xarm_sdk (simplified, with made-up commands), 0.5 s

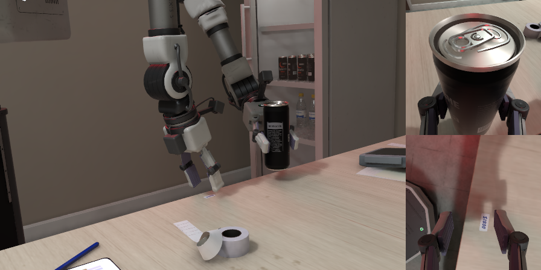R 524 -147 27, 21 24 -95, 85 -53 5, 50. L 668 -72 84, 38 -84 -38, -91 -41 0, 50. Camera 705 -997 311, -20 96 -21, 98 19 -6
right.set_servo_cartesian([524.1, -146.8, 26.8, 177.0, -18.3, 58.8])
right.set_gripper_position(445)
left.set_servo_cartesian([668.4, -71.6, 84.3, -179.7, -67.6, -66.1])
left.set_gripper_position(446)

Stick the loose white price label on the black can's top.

right.set_servo_cartesian([521.8, -147.4, 21.1, 176.9, -18.4, 52.4])
left.set_servo_cartesian([668.5, -71.6, 84.3, -179.8, -67.6, -66.0])
left.set_gripper_position(374)
